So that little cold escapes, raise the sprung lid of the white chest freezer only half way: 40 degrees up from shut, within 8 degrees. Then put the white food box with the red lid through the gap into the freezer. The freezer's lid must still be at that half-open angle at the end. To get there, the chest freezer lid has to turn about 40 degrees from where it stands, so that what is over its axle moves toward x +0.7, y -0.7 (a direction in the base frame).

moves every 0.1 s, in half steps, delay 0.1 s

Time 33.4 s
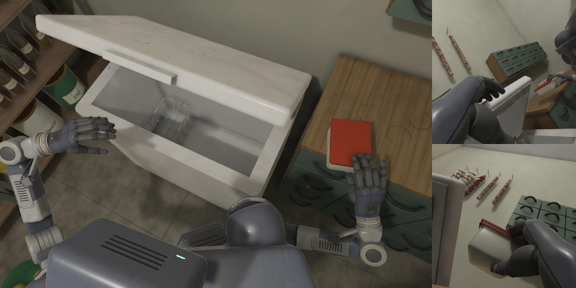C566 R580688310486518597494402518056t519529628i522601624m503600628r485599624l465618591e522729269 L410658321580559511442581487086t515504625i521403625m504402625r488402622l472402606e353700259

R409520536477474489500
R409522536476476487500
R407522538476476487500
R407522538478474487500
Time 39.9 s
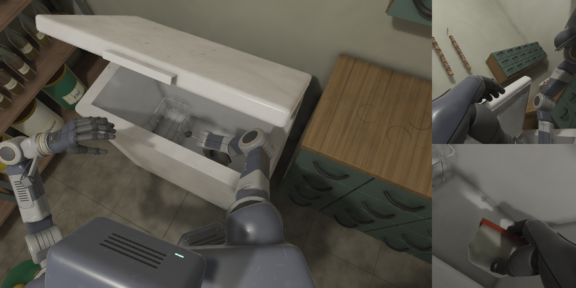C566 R473801370490595470542531585056t519529628i521601624m503601628r486599623l465618591e516692328 L410658321580559511442581487086t515504625i521403625m504402625r488402622l472402606e353700258

R512502493501504497500e496498501
hold
hold
R499496498r500494501
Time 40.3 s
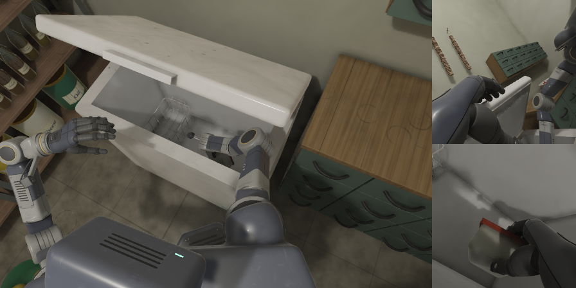C566 R476802369491595471546530584056t519529628i521601624m503601628r486599623l465618591e515691329 L410658321580559511443581487086t515504625i521403625m504402625r488402622l472402606e353700258

R494490496498502501500
R489482493494502502500
R486476492492500503500
R486476490492500503500
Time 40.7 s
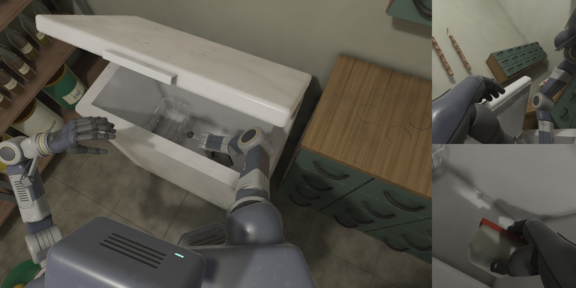C566 R474801368490595469546532583056t519529628i521601624m503601628r485599623l465618591e515690329 L410658321580559511443581487086t515504625i521403625m504402625r488402622l472402606e353700258

R486478490493500505500
R488482491493500505500
R492488495
hold
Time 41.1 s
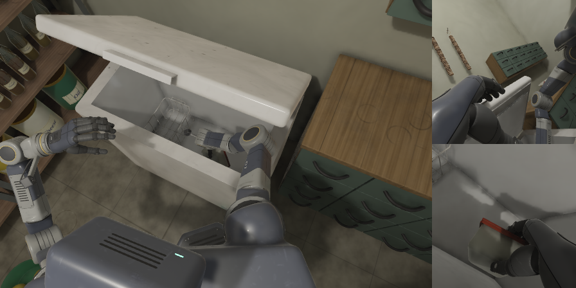C566 R471797366487592464545538581056t519529628i521601624m503601628r485599623l465618591e517688330 L410658321580559511443581487086t515504625i521403625m504402625r488402622l472402606e353700258

hold
hold
Re489490506
R501498497t498519496e476474515
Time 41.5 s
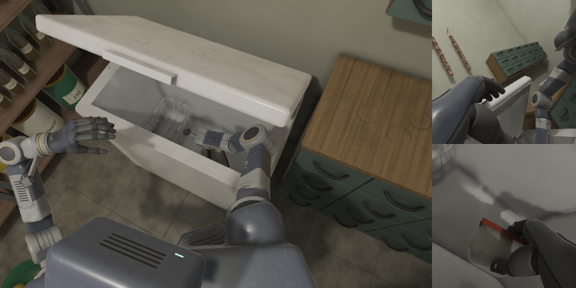C566 R471796366487592463545538581056t519529628i521601624m503601628r485599623l465618591e517688330 L410658321580559511443581487086t515504625i521403625m504402625r488402622l472402606e353700258

R501498497e466466519
Re464464518
R504496499499500498500e461468514
R503498497r501494501e459468509
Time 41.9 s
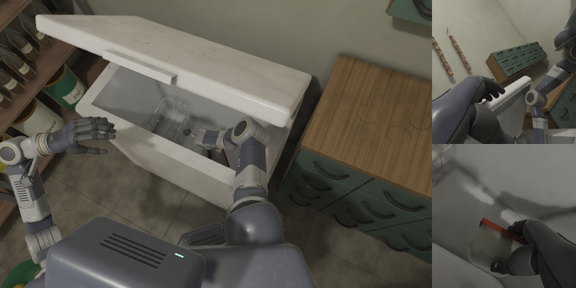C566 R471796366487592464545538581056t519530628i521601624m503601628r485599623l465618591e509680334 L410658321580559511442581487086t515504625i521403625m504402625r488402622l472402606e353700258

Re462474506
R502496499
Ri501494502
hold
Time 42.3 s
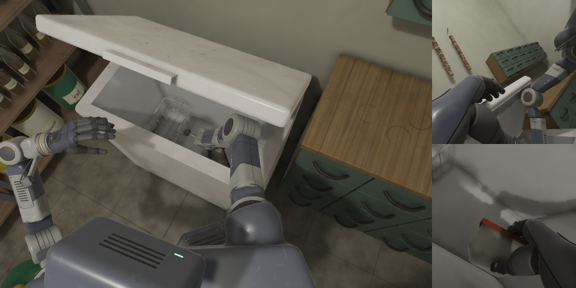C566 R471796366487592464545538581056t519530628i522601624m503601628r486600623l465618591e504676335 L410658321580559511443581487086t515504625i521403625m504402625r488402622l472402606e353700258

Rt498518496
Ri500493501
hold
R499502498 L501502497
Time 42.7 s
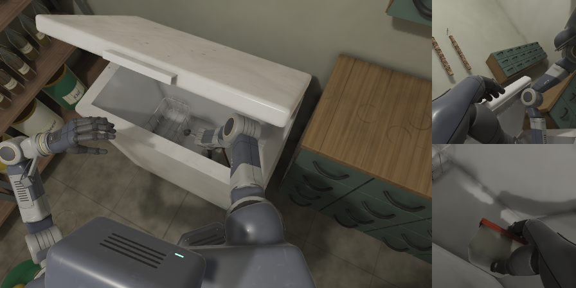C566 R471796366488592464545538581056t519529628i522601624m503601628r486600623l465618591e504676335 L410658321580559511443581487086t515504625i521403625m504402625r488402622l472402606e353700258

R499510498e494512500 L501510497e499510504
R501520497e494520502 L501522497e499522504
R502530499e498532501 L502532499e499532504
R502538499e502542499 L502540499e501538502
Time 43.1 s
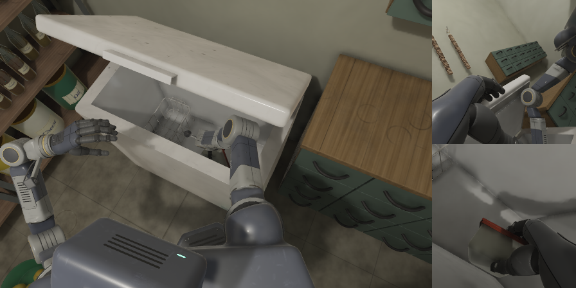C566 R471800366488592464545538581056t519530628i522601624m503601628r486600623l465618591e503679335 L410662321580559511442581487086t515504625i521403625m504402625r488402622l472402606e353703258

R502546499e501552497 L501548497e503544501
R502548499e499554496 L501550497e504546501
R499542498e499546498 L501544497e503542501
R499538498e500542500 L501540497e499538503
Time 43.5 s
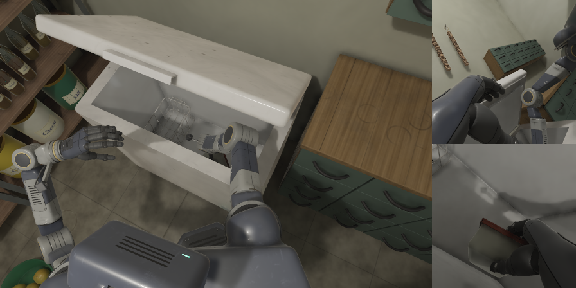C566 R471811366488592464545538581056t519530628i522601624m503601628r486600623l465618591e503689335 L410672322580559511443581487086t515504625i521403625m504402625r488402622l472402606e353712258

R502540499e500544500 L501542497e501540502
R502538499e500542500 L501540497e501540504
R501538497e500542500 L501540497e501540504
R501540497e500544500 L501540497e501540502
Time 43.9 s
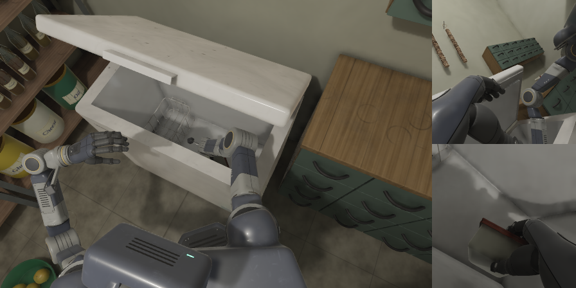C566 R471820366487592464545538581056t519530628i522601624m503601628r486600623l465618591e503698334 L410681322580559511443581487086t515504625i521403625m504402625r488402622l472402606e353721258

R502538499t499518495e500542500 L501538497e499538503
R500538500e500542500 L501540497e499540503
R500538500r500494501e500544500 L501542497e499542503
R499542498e500546500 L501544497e501544502
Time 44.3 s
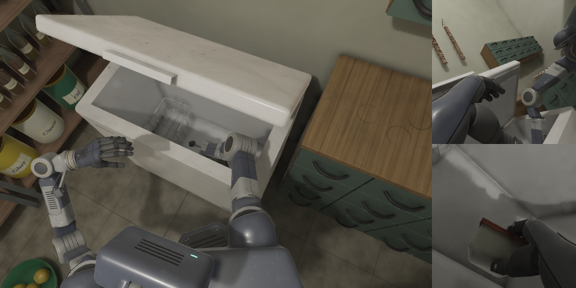C566 R471829366487592464545538581056t519530628i522601624m503601628r486600623l465618591e503707335 L410691321580559511443581487086t515504625i521403625m504402625r488402622l472402606e353730258

R502540499e502544499 L501542497e501542504
R502538499e502542499 L501540497e499540504
R500540500e500544500 L501542497e499540503
R499542498e500546500 L499544498e501542502
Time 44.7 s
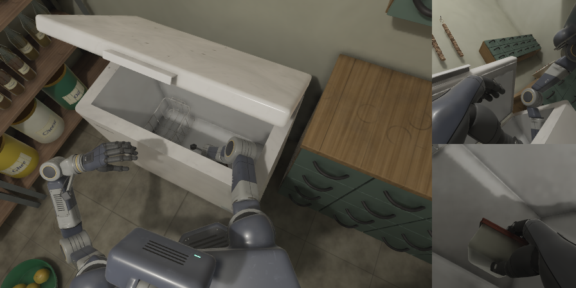C566 R471838366487592464545538581056t519530627i522601624m503601628r485599623l465618591e503717335 L410700321580559511442581487086t515504625i521403625m504402625r488402622l472402606e353740258

R501542497e500546500 L499542498e501542504
R501540497e500544500 L501540497e499540504
R499532498e501538502 L501534497e498536505
R500522500e503528503 L501526497e496530506
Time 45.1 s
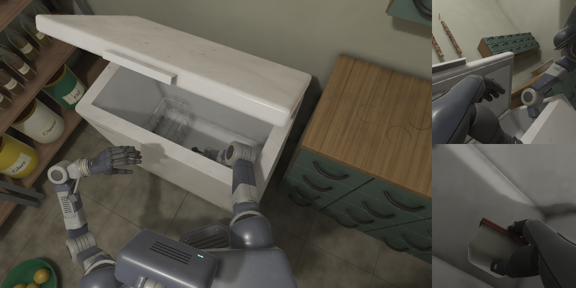C566 R471848366488592464545538581056t519530627i522601624m503601628r485599623l465618591e503727335 L410709321580559511442581487086t515504625i521403625m504402625r488402622l472402606e353750258

R502512499e503518501 L501516497e498518505
R502504499e500508500
hold
Rr501494501
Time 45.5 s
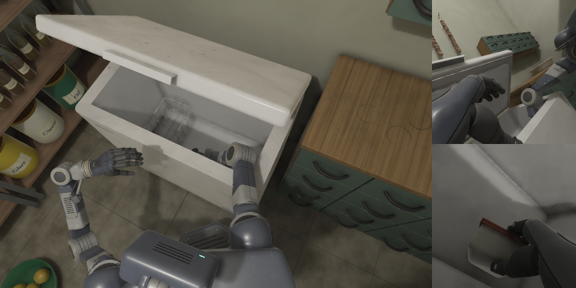C566 R471850366488592464545538581056t519530627i522601624m503601628r485599623l465618591e503730335 L410712321580559511442581487086t515504625i521403625m504402625r488402622l472402606e353754259

hold
hold
hold
R500508500e500512500 L502510499e501508504
R500520500e500524500 L502522499e501520504
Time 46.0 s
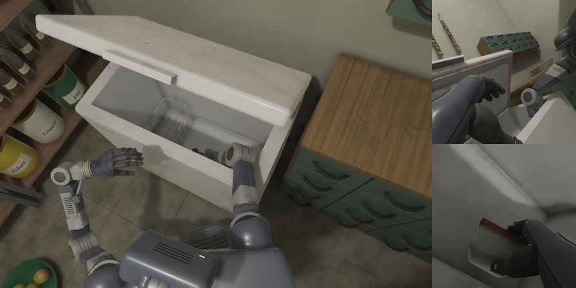C566 R471851366488592464545538581056t519530627i522601624m503601628r486599623l465618591e503730335 L410712321580559511443581487086t515504625i521403625m504402625r488402622l472402606e353754258

R499524498e500528500 L501524497e499526504
R500514500 L501514497
R502502499 L501504497
hold
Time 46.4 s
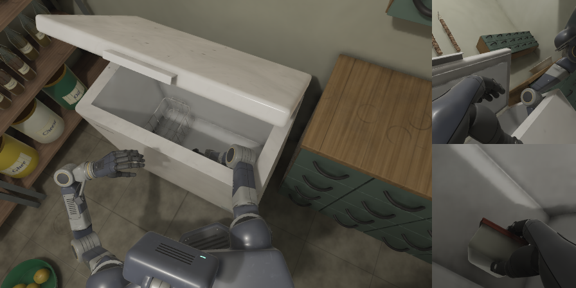C566 R471854367487593464545537581056t519530627i522601624m503601628r486599623l465618591e503734335 L410716321580559511443581487086t515504625i521403625m504402625r488402622l472402606e353759259

hold
hold
R502500499500500500500 L502500499
Rr500494501
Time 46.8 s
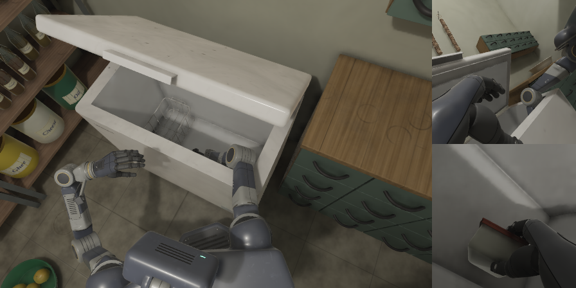C566 R471854367487593465545537581056t519529627i522601624m503601628r486599624l465618591e503734335 L410717321580559511443581487086t515504625i521403625m504402625r488402622l472402606e353759258

hold
hold
R499502492
R502500499500500500500
R502496499 L502494499
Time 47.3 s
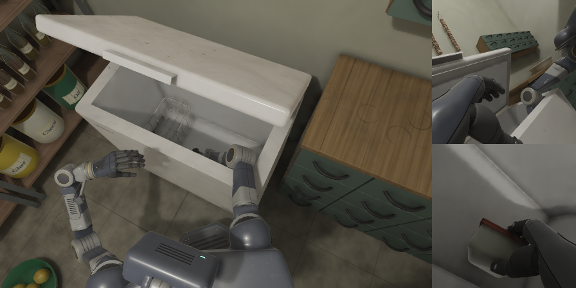C566 R471854368488593465546536581056t519529627i522601624m503601628r485599624l465618591e503734335 L410717321580559511443581487086t515504625i521403625m504402625r488402622l472402606e353759259

R501492496e500494500 L501490497e500492500
R501488497e499492498 L504488499e500488500
hold
L501500497
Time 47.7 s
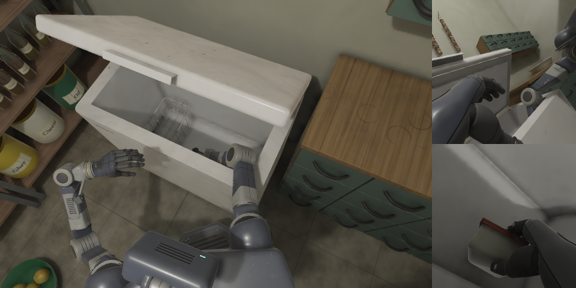C566 R471852368488593465546537581056t519530627i522601624m503601628r485599624l465618591e503733335 L410715321580559511442581487086t515504625i521403625m504402625r488402622l472402606e353757259

L499500498
Rr501494501
Rt498518496
L501498497
R501488497e500492500 L501490497e503490501
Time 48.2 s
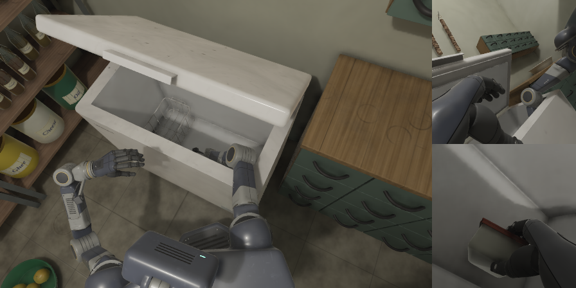C566 R471853368488593465546537581056t519529628i522601624m503601628r486599624l465618591e503733335 L410715321580559511443581487086t515504625i521403625m504402625r488402622l472402606e353757259

R501470497e500474500 L501474497e503474501
R500454500e500460500 L501458497e501460502
R500446500e501452502 L501448497e498452505
R500448500e503452501 L501448497e498454505
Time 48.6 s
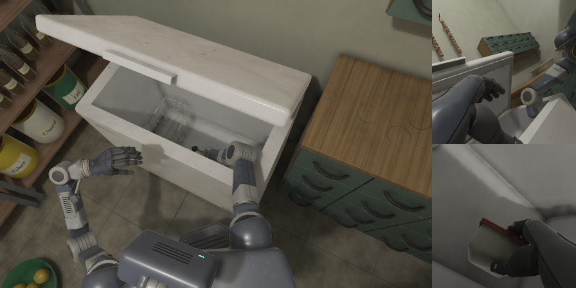C566 R471846368488593465545537581056t519529628i522601624m503601628r486599624l465618591e503727335 L410708321580559511443581487086t515504625i521403625m504402625r488402622l472402606e353752259

R502454499e502460499 L502456499e501458502
R501458497e499464498 L502460499e502460499
R499464498e497466497 L501466497e503462497
R500474500e494478496 L501476497e502470495
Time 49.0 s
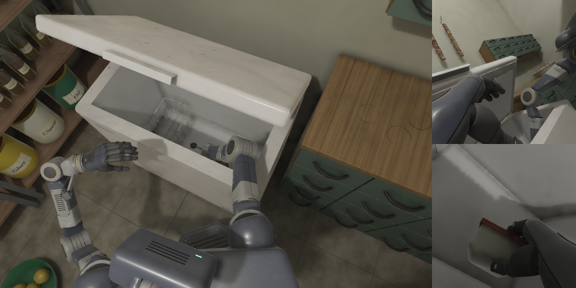C566 R471836368488593465546537581056t519529628i522601624m503601628r486599624l465618591e504717336 L410698321580559511443581487086t515504625i521403625m504402625r488402622l472402606e353742259

hold
Rr500494501
hold
Rt499519496
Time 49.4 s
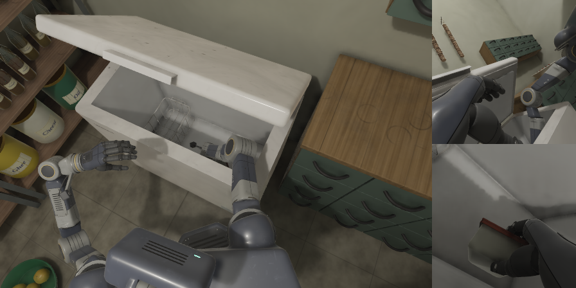C566 R471834368488593465546537581056t519529628i522601624m503601628r486599624l465618591e503714335 L410697321580559511443581487086t515504625i521403625m504402625r488402622l472402606e353739258

hold
hold
R501492491
R502486482498498501500e522498503
R504482477496498499500e530496502
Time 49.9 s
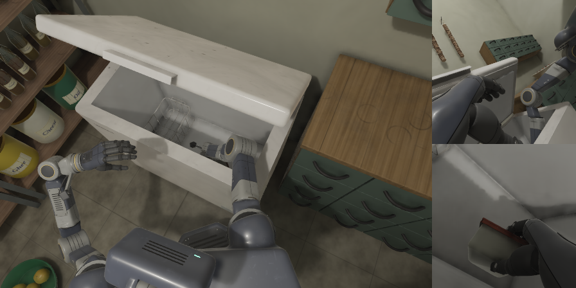C566 R471834368488593465545537581056t519530628i522601624m503601628r485600624l465618591e503713335 L410697321580559511443581487086t515504625i521403625m504402625r488402622l472402606e353738258

R504482477496498499500e524494502
R503486484
Rr501494501
hold
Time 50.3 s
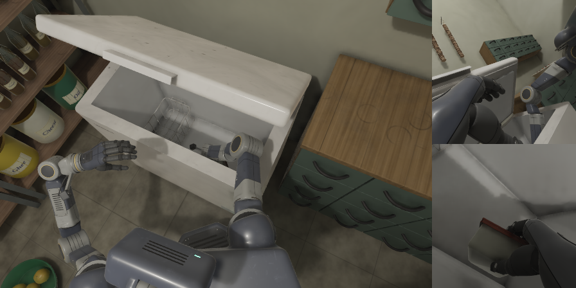C566 R472831363488592463545538581056t519530628i522601624m503601628r485599624l465618591e508712336 L410697321580559511443581487086t515504625i521403625m504402625r488402622l472402606e353738258

hold
hold
Re492498501
Re484492502
hold
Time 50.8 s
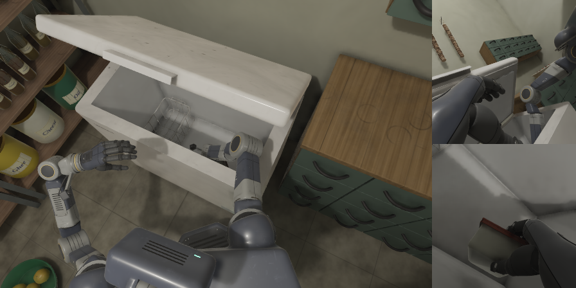C566 R472831363488592462545539581056t519530628i522601624m503601628r486600624l465618591e508711336 L410697321580559511443581487086t515504625i521403625m504402625r488402622l472402606e353738258

hold
hold
hold
R499502498 L501504497
R499514498e500520500 L501516497e501518502
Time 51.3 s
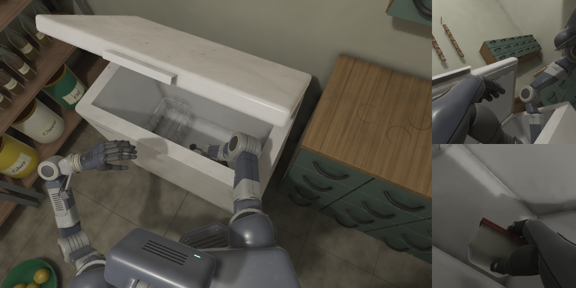C566 R472831363488592463545539581056t519530628i522601624m503601628r486600624l465618591e506710336 L410697321580559511443581487086t515504625i521403625m504402625r488402622l472402606e353738258

R499530498e500536500 L501532497e501534502
R502544499t498518496e499548498 L499544498e503544501
R502546499e497550499 L499546498e504544499
R501542497e497546499 L501544497e502542499
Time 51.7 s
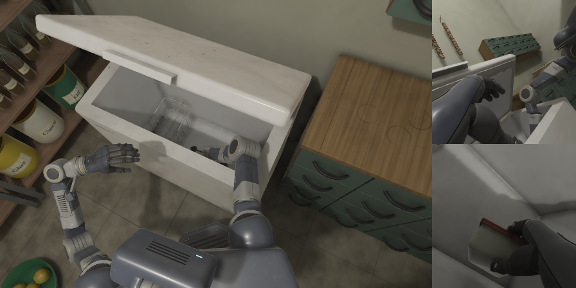C566 R472839363488592462544539581056t519530628i522601624m503601628r486600624l465618591e506717336 L410705321580559511443581487086t515504625i521403625m504402625r488402622l472402606e353745258

R500538500e499542498 L501542497e501540502
R500536500e500542500 L502538499e501540502
R499534498e500540500 L502536499e499538503
R502532499e501536502 L501534497e497536503
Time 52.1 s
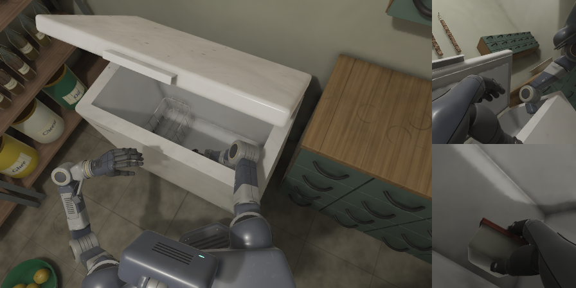C566 R472848363488592462544539581056t519530628i522601624m503601628r486600624l465618591e506727336 L410714321580559511443581487086t515504625i521403625m504402625r488402622l472402606e354754258

R502524499e503528503 L501526497e496532506
hold
R500498500
L501498497
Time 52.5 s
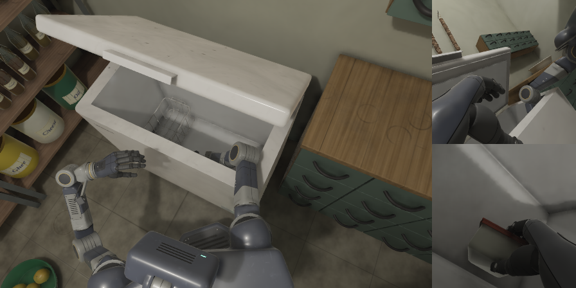C566 R472852363488592463544539581056t519530628i522601624m503601628r486600624l465618591e506732336 L410718322580559511443581487086t515504625i521403625m504402625r488402622l472402606e353760259

hold
hold
hold
L501500497
R502502499 L501504497
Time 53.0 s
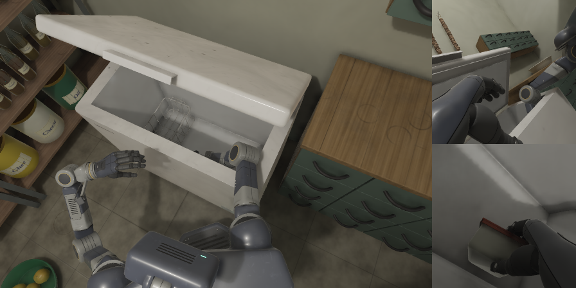C566 R472852363488592463545539581056t519530628i522601624m503601628r486600624l465618591e506732336 L410718321580559511443581487086t515504625i521403625m504402625r488402622l472402606e353760259

R502506499e500510500 L501506497e500506500
Le499506503
L499500498
R500496500r500494501
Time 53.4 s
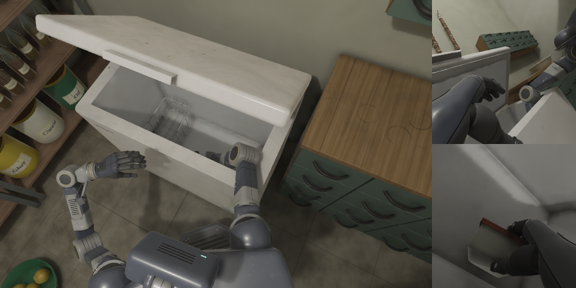C566 R472854363488592462544539581056t519530628i522601624m503601628r486600624l465618591e506733336 L410719321580559511443581487086t515504625i521403625m504402625r488402622l472402606e353761258

Ri500493502
hold
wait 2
L502500499
R499502498 L502504499
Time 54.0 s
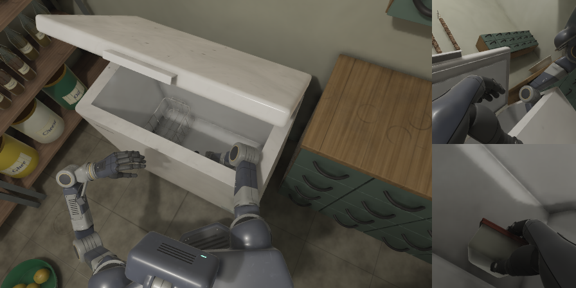C566 R472853363488592463545539581057t519529628i522601624m503601628r485599624l465618591e506733336 L410719321580559511443581487086t515504625i521403625m504402625r488402622l472402606e353761259

R499504498e500510500 L501506497e500506500
Re500506500 L501504497
R502498499
hold
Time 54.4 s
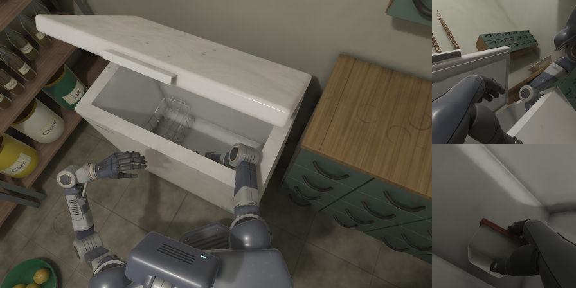C566 R472854363488592463545538581057t519529628i522601624m503601628r485599624l465618591e506734336 L410720321580559511443581487086t515504625i521403625m504402625r488402622l472402606e353762258

hold
Rr501494501
R502502499 L502502499
R502504499e500508500 L502504499e501506502
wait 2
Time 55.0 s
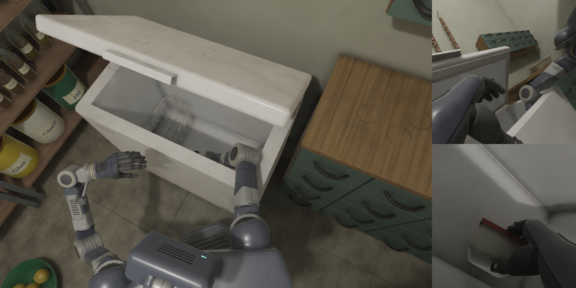C566 R472854364488592463545538581057t519529628i522601624m503601628r486599624l465618591e506734336 L410721321580559511443581487086t515504625i521403625m504402625r488402622l472402606e353763258

R501500497500500500500
hold
hold
hold
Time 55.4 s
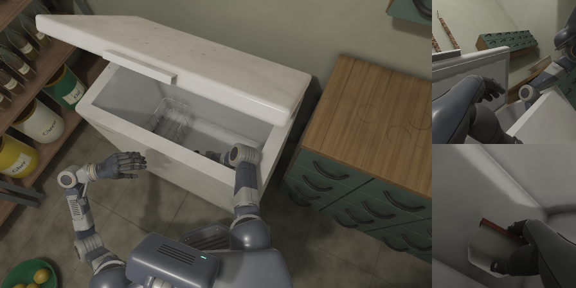C566 R472854365488593464545537581057t519529628i522601624m503601628r486599624l465618591e506734336 L410721321580559511443581487086t515504625i521403625m504402625r488402622l472402606e353763258

hold
R502496499500500500500 L503494501
R500484500e500486500 L503482501e501482502
R501464502e500466500 L504466499e500466500
